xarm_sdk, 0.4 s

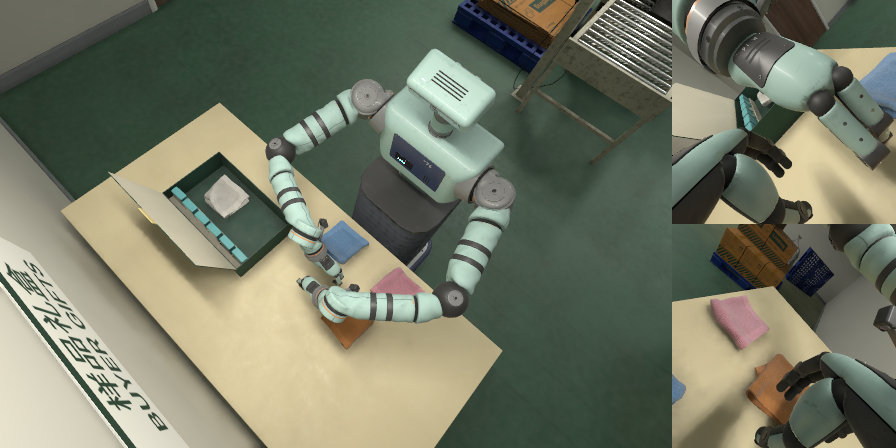R 479 27 124, 0 0 -100, -1 100 0, 41, tips 12 13 104, 18 66 105, 3 66 105. L 558 27 124, 0 0 -100, -1 100 0, 38, tips 13 -14 104, 18 -65 105, 4 -64 105. Base. Camera 770 214 1257, -34 -23 -91, -69 72 7
right.set_servo_cartesian([479.1, 27.2, 124.1, 179.9, -0.1, -179.6])
right.set_gripper_position(428)
right.move_thumb(12.5, 12.7, 104.2)
right.move_index(17.8, 65.8, 105.1)
right.move_middle(3.2, 65.9, 105.0)
left.set_servo_cartesian([558.4, 27.2, 124.2, 179.9, 0.1, -179.6])
left.set_gripper_position(400)
left.move_thumb(12.6, -13.9, 104.3)
left.move_index(17.7, -64.6, 105.1)
left.move_middle(3.6, -64.4, 105.4)
base.move(0.0, 0.0, 0.0)

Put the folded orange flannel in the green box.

right.set_servo_cartesian([478.9, 26.2, 124.2, 179.8, -0.1, -179.6])
right.set_gripper_position(426)
right.move_thumb(12.6, 12.5, 104.2)
right.move_index(17.8, 65.5, 105.9)
right.move_middle(3.2, 66.1, 105.0)
left.set_servo_cartesian([558.2, 26.7, 124.3, 179.7, 0.1, -179.6])
left.set_gripper_position(407)
left.move_thumb(12.7, -13.5, 104.1)
left.move_index(17.7, -64.6, 104.9)
left.move_middle(3.6, -64.3, 105.5)
base.move(-0.7, 97.9, 0.1)
